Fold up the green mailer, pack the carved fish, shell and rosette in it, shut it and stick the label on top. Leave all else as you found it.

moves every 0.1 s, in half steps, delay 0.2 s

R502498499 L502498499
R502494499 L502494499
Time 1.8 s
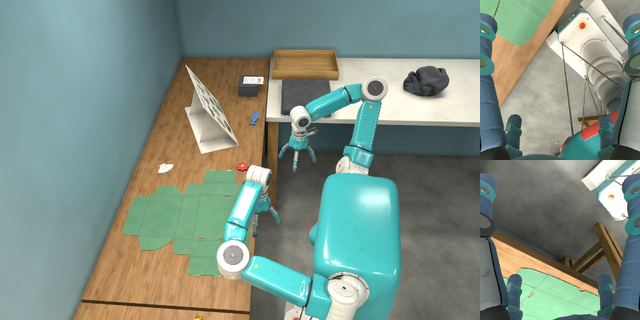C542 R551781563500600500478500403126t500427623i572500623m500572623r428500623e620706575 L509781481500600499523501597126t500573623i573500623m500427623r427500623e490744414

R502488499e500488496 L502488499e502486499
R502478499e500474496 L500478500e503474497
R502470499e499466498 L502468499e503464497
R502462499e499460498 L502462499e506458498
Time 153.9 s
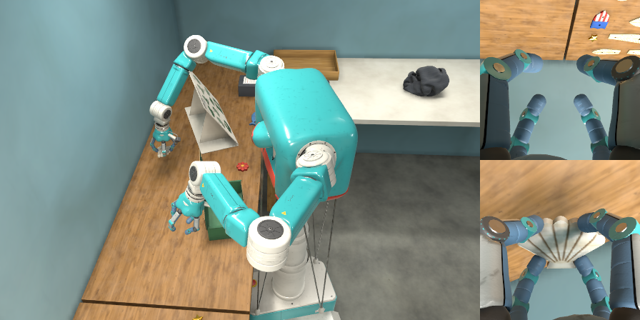C542 R408777580486599503405487472046t500471623i530500623m500531623r470500623e453675618 L451732436459591492568524430046t500529623i530500623m500470623r470500623e514679382

R542398456509448516500e531426511
R542398456508448518500e532432510
R542398456508446518500e536438513
R541398457509446516500e538444512
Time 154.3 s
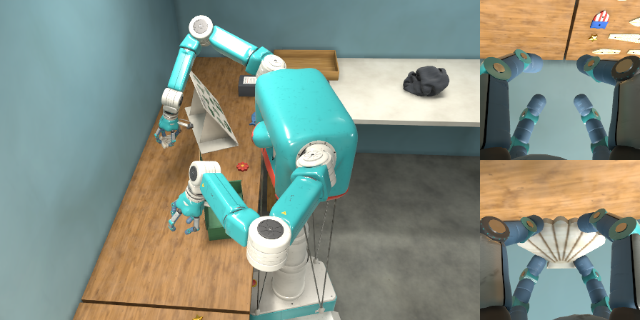C542 R417754570471596500427478436046t500471623i530500623m500531623r470500623e460659621 L451732436459591492568524430046t500529623i530500623m500470623r470500623e514679382

R541398459509448516500e540448512
R540406460507452517500
R525440477505470511500
R508480494
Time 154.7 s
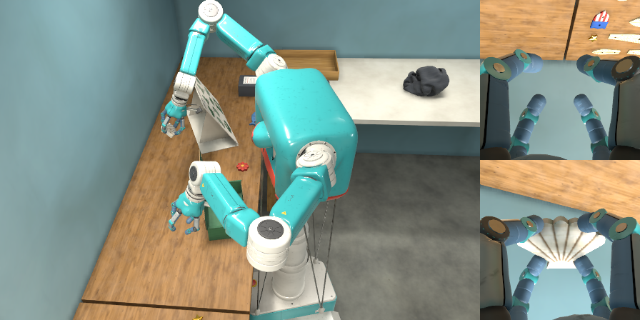C542 R425733561459591492461475411046t500471623i530500623m500531623r470500623e468647624 L451732436459591492568524430046t500529623i530500623m500470623r470500623e514679382

hold
hold
hold
hold
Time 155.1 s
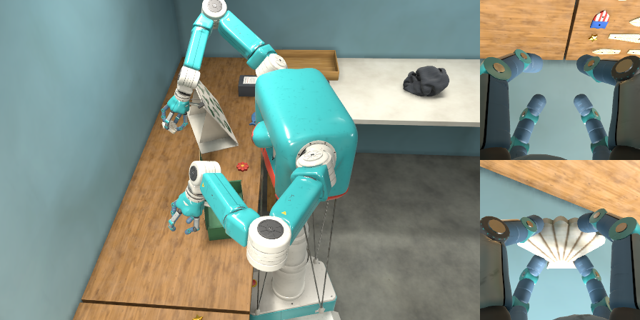C542 R426730560459591491465475410046t500471623i530500623m500531623r470500623e469647625 L451732436459591492568524430046t500529623i530500623m500470623r470500623e514679381

hold
R502498499
hold
hold
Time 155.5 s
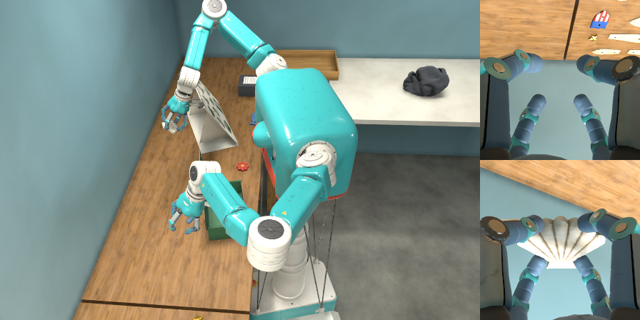C542 R426730560459591491465475410046t500471623i530500623m500531623r470500623e469647624 L451732436459591492568524430046t500529623i530500623m500470623r470500623e514679381

hold
B496500499
B485500497
B472500494
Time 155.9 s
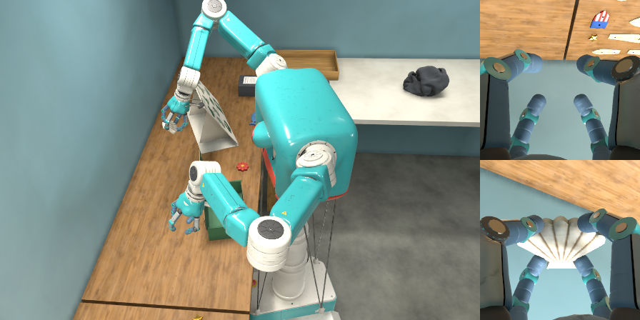C542 R426731560459591491465475410046t500471623i530500623m500531623r470500623e470647625 L451732436459591492568524430046t500529623i530500623m500470623r470500623e515679382

R514492503 B459500490
B450500488
B446500487
L500498500 B446500485
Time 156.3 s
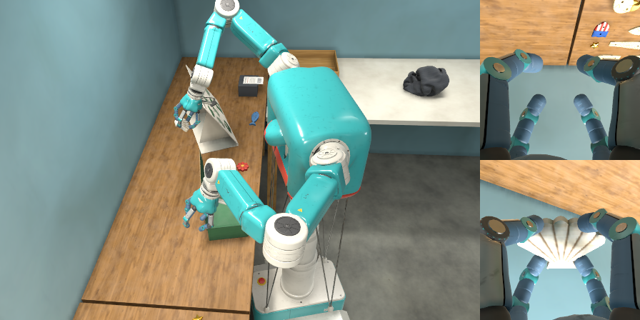C542 R445730565458591492464475410046t500471623i530500623m500531623r470500623e489646629 L467732441459591492566524429046t500529623i530500623m500470623r470500623e529679385

B452500485
B462499488
B475499491
B489499492
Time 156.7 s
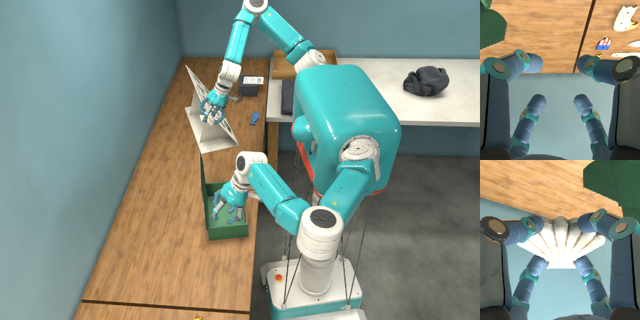C542 R467730571458590493461475411046t500471623i530500623m500531623r470500623e512646634 L486732447459591493565524427046t500529623i530500623m500470623r470500623e546679389

hold
hold
hold
hold
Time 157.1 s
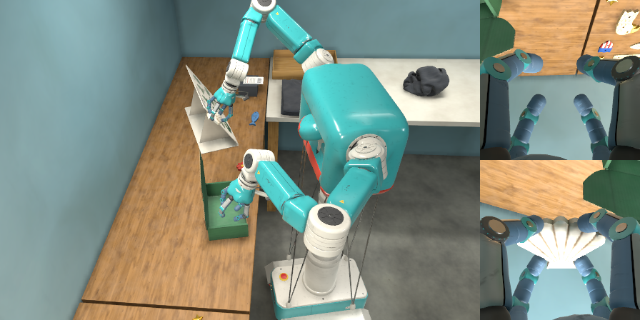C542 R468731573458591494460475412046t500471623i530500623m500531623r470500623e516647635 L486733449459591494564524427046t500529623i530500623m500470623r470500623e547679390

Rt500515494i478499491r522499491
Ri478499491r522499491
Ri478499491r522499491
Ri478499491r522499491
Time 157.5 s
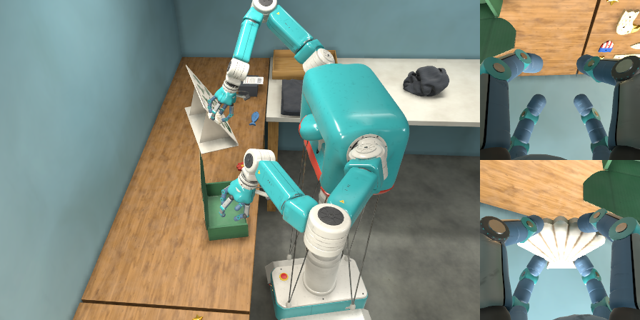C542 R470730573458591494460475412046t500471623i530500623m500531623r470500623e516646635 L487732449459591494563524426046t500529623i530500623m500470623r470500623e546679390

Ri478499491r522499491
R507504495502494499500i478499491r522499491 B500500500
R508538473507472495500i478499491r522499491
R510568450512452488500i478499491r522499491
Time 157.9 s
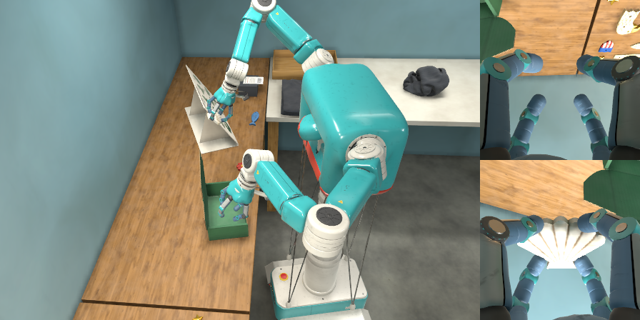C542 R470731573459591493461476411046t500471623i530500623m500531623r470500623e516647635 L487732449459591494563524426046t500529623i530500623m500470623r470500623e546679390

R512580441515444485500i478498491r522498491
R513582438516442487500i478498491r522498491e442534429
R516582439514440488500i478498491r522498491e447538425
R517580441514440486500i478498491r522498491
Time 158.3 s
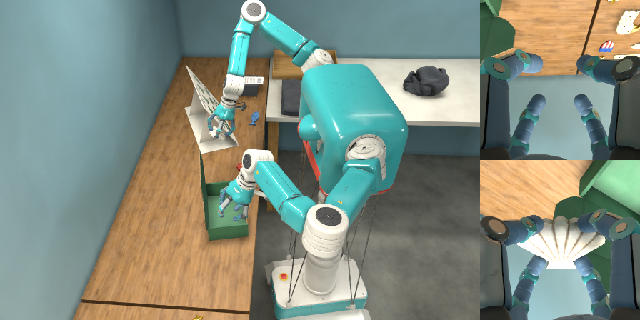C542 R472748561471595489498488401046t500471623i530500623m500531623r470500623e504653622 L486732449459591494563524427046t500529623i530500623m500470623r470500623e546679390

R517580441514442486500i478498491r522498491
R514580440514442488500i478498491r522498491
R514582440514442488500i478498491m501478492r522498491
R516580439514442488500i478498491m501478492r522498491
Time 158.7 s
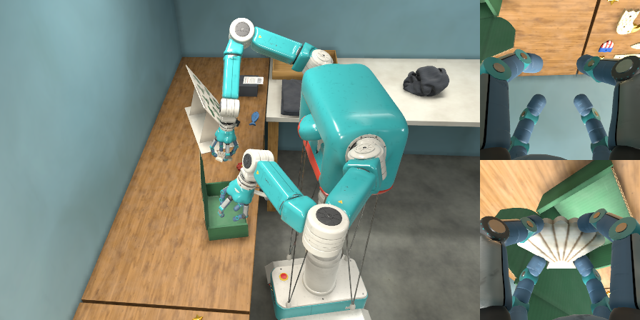C542 R476767547487599490541497409046t500471623i530500623m500531623r470500623e494665605 L486732449459591494563524426046t500529623i530500623m500470623r470500623e546679390

R516580439514440488500i478498491r522498491e482582416
R514572444512446488500i478498491r522498491e492574423
R508542468508468494500i478498491r522498491e498546460
Ri478498491r522498491e500516489
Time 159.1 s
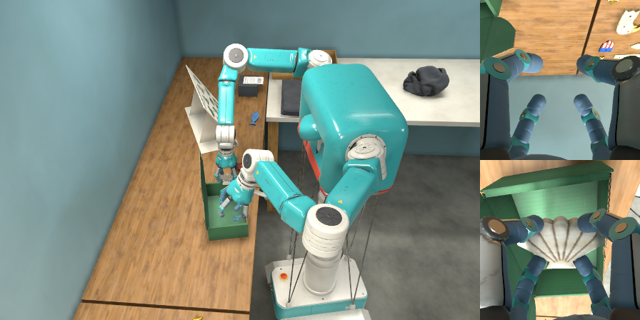C542 R479785534500600498575499434046t500471623i530500623m500531623r470500623e490683588 L486732449459591494563524427046t500529623i530500623m500470623r470500623e546679390

Ri478498491r522498491
Ri478498491r522498491
Ri478498491m501478491r522498491
Ri478498491m501478491r522498491
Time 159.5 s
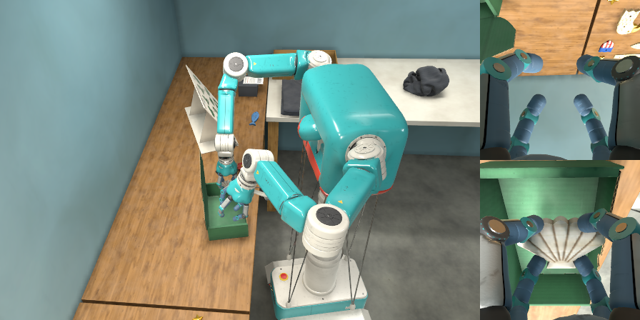C542 R479787533500600499578500438046t500471623i530500623m500531623r470500623e490685587 L487732449459591494563524426046t500529623i530500623m500470623r470500623e546679390

Ri478498491r522498491
Ri478498491m501478492r522498491
Ri478498491m501478492r522498491
Ri478498491m501478492r522498491
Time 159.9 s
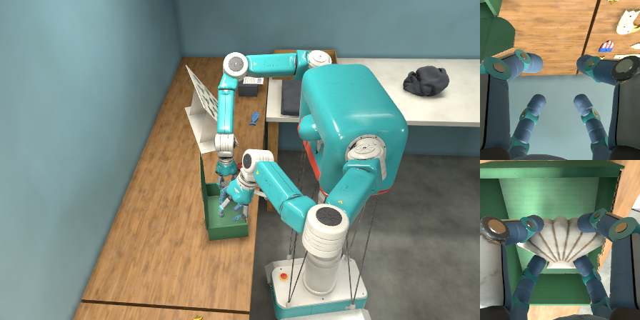C542 R479787533500600499578500438046t500471623i530500623m500531623r470500623e490685587 L487732449459591494563524427046t500529623i530500623m500470623r470500623e546679390

R500496500i478498491m501478492r522498491
Ri478498491m501478492r522498491
R496510500i478498491m501478492r522498491
R488532498i478498491m501478492r522498491
R486548497i478498491m501478492r522498491
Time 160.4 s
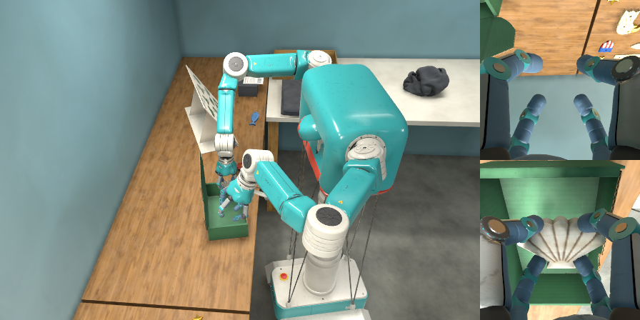C542 R479788533500600499578500438046t500471623i530500623m500531623r470500623e489686587 L487732449459591494563524427046t500529623i530500623m500470623r470500623e546679390

R488554498500498500500i478498491m501478492r522498491
R495556498i478498491m501478492r522498491e505548485
R498556501i478498491m501478492r522498491e506546484
R501554502i478498491m501478492r522498491e507544486
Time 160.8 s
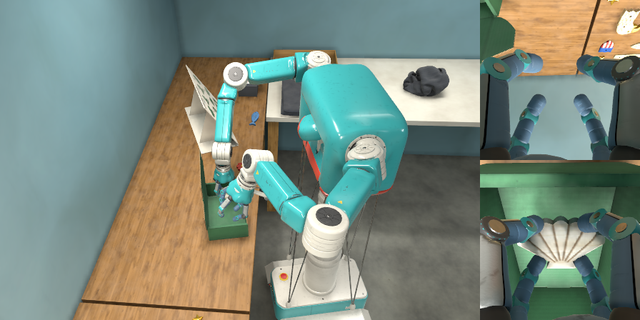C542 R476800533500600499579499438046t500471623i530500623m500531623r470500623e490696584 L486732449459591494563524427046t500529623i530500623m500470623r470500623e546679390

R502548499i478498491m501478492r522498491
R502536499i478498491m501478492r522498491
R502526499i478498491m501478492r522498491
R501514502i478498491m501478492r522498491
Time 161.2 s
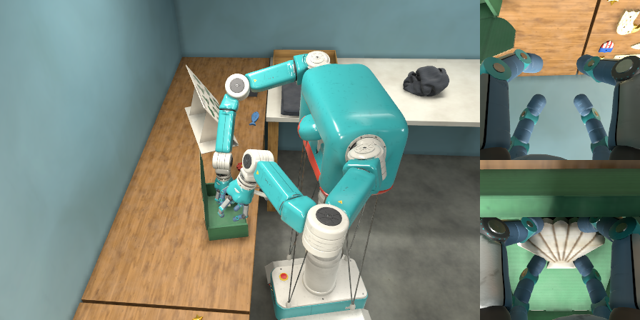C542 R476811532500600499579499438046t500471623i530500623m500531623r470500623e491705581 L486732449459591494563524426046t500529623i530500623m500470623r470500623e546679390

Ri478498491m501478492r522498491
R503498501i478497491m501478492r522497491
Ri478497491m501478492r522497491
Ri479498491m501479492r521498491
Rt500507498i489499497m500490497r510499497
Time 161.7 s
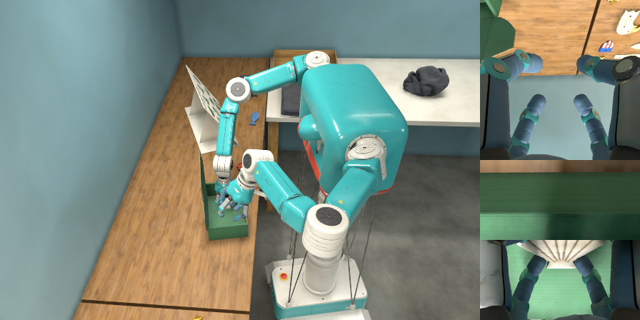C542 R476813533500600499579500438046t500471623i530500623m500531623r470500623e492707581 L486732449459591494563524427046t500529623i530500623m500470623r470500623e546679390

R502494499t500499500i500500501m500500501r500500501
R502484499t500498500i501500500m500501500r499500500
R500470500t500497500i503500500m500502500r498500500
R500448500t500497499i503500499m500503499r497500499
R503426501t500492500i508500500m500508500r491500500e489438511
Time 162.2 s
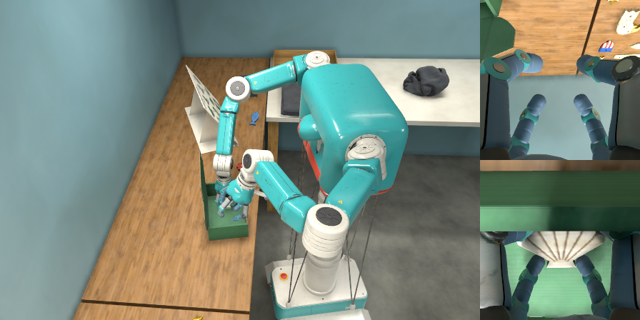C542 R476810533500600499579500438051t500468623i533500624m500533624r468500624e491705582 L486732449459591494563524427046t500529623i530500623m500470623r470500623e546679390

R509414505500502500500t500484500i516500500m500516500r484500500e491426519
R515414511500504500500t500483501i517500500m500516500r483500500e493426525
R523430534499512498500t500488500e497432534
R528456562499522498500e499444550
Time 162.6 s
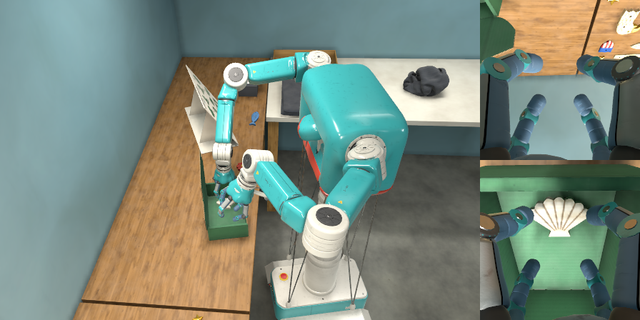C542 R477793534500600499578500437078t500454623i546500624m500546624r455500624e489690586 L486732449459591494563524427046t500529623i530500623m500470623r470500623e546679390

R531478589500530500500
R529492607500536500500
R531500615500540500500
R530502618500542500500e519496607
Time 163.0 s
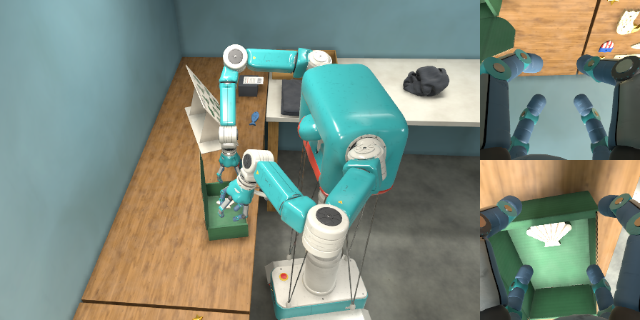C542 R483787552500600499562499422089t500449623i552500623m500551624r449500623e490679600 L486732449459591494563524426046t500529623i530500623m500470623r470500623e546679390

R530502618499542498500e529512622
R530504618501542497500e541516624
R530502618502542499500e550506616
R531502615500542500500e566512616
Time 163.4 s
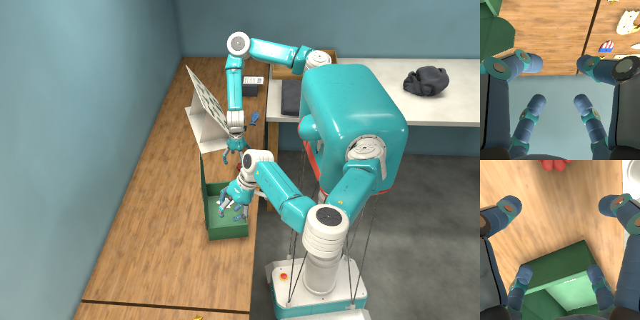C542 R489788578500600499534499406089t500449623i552500623m500551623r449500623e497680626 L486732449459591494563524426046t500529623i530500623m500470623r470500623e546679390

R529502616500540500500
R530502618500540500500e580504594
R530500618500542500500e588500587
R530500618502542499500
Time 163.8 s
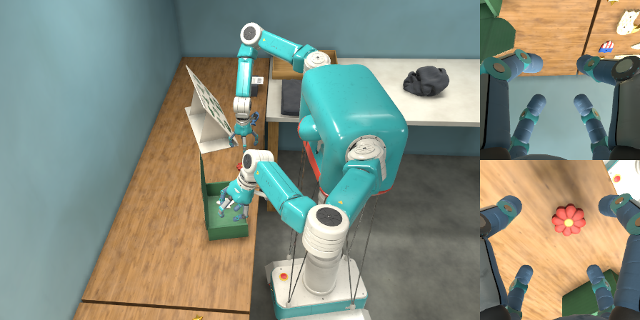C542 R495789604499600498503498400089t500449623i552500623m500551623r449500623e513681650 L486732449459591494563524427046t500529623i530500623m500470623r470500623e546679390

R529502616500540500500e591496562
R527502617500540500500
R528500618500542500500
R529500616500542500500
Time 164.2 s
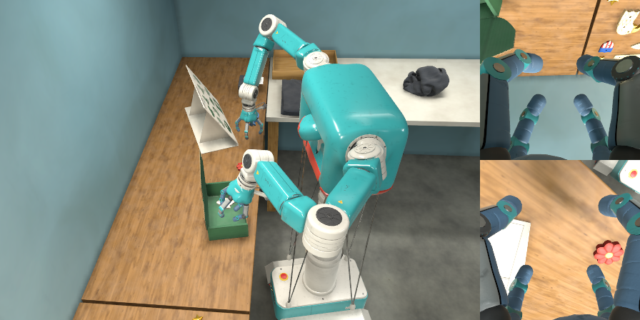C542 R501790630499600499471499404089t500449623i552500623m500551623r449500623e533680664 L487732449459591494563524426046t500529623i530500623m500470623r470500623e546679390

R530500618500540500500
R530502618500540500500
R529502616502542499500
R527500617502542499500
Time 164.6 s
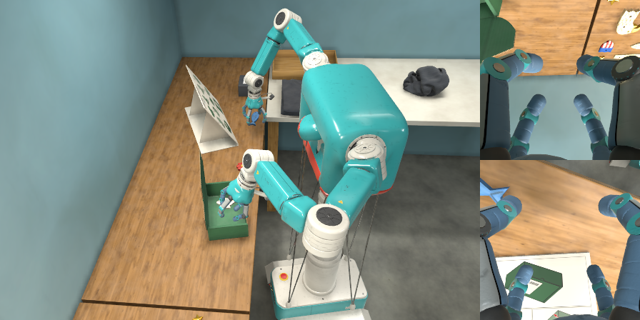C542 R508790656499600499443498418089t500449623i552500623m500551623r449500623e547677669 L487732449459591494563524426046t500529623i530500623m500470623r470500623e546679390

R527500617501540502500
R529502616501540502500
R523500586500530500500
R508498536500514500500
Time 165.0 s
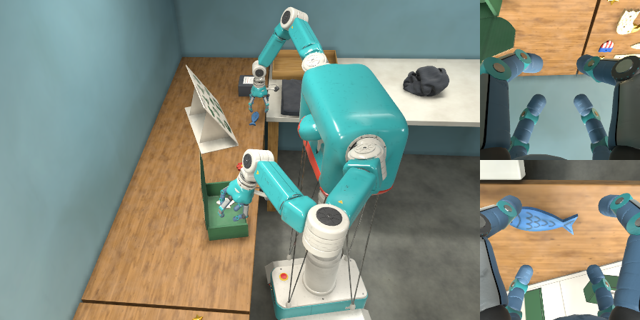C542 R514791682499600500420499440089t500449623i552500623m500551623r449500623e552677670 L487732449459591494563524427046t500529623i530500623m500470623r470500623e546679390

hold
R499498498
hold
hold
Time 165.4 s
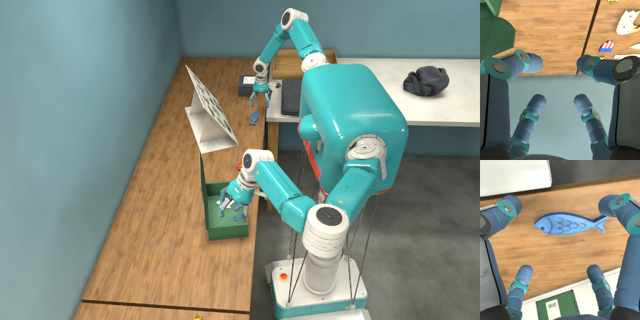C542 R515791686499600500416499445089t500449623i552500623m500551623r449500623e552677670 L487732449459591494563524427046t500529623i530500623m500470623r470500623e546679390

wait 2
R502498499
hold
R502498499
R502498499
hold
R496504502
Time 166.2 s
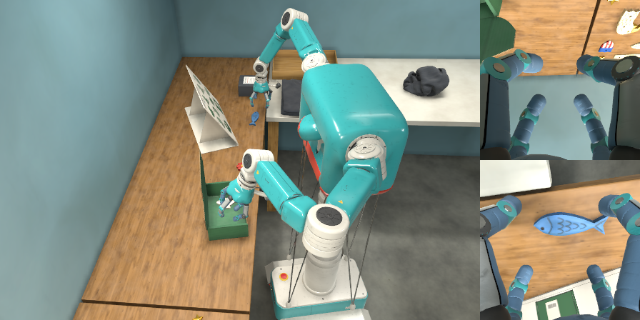C542 R515791686499600500417499445089t500449623i552500623m500551623r449500623e552677670 L487732449459591494563524426046t500529623i530500623m500470623r470500623e546679390

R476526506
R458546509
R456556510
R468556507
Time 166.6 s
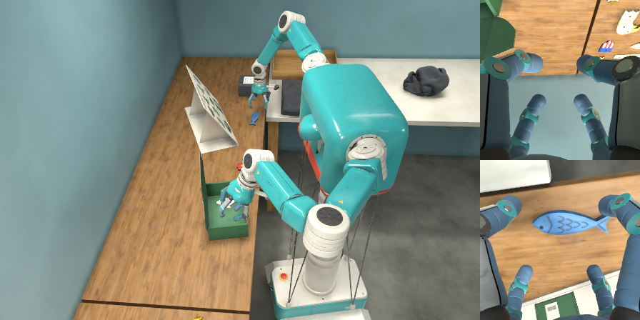C542 R510797687499600500416499445089t500449623i552500623m500551623r449500623e545683669 L487732449459591494563524426046t500529623i530500623m500470623r470500623e546679390

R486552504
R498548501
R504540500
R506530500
